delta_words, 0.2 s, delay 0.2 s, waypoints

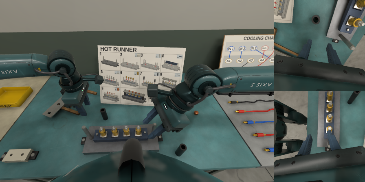R 41 349 176, -51 85 -13, -26 -1 97, 43. L -210 384 281, -1 100 0, 4 0 -100, 43. Base. Camera 506, 0 71 70, 100 0 0

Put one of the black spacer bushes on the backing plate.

R right 95 down 7 near 21 tipaway 1 ccw 10 tipright 3 L right 54 down 26 away 25 tipaway 0 B500500500
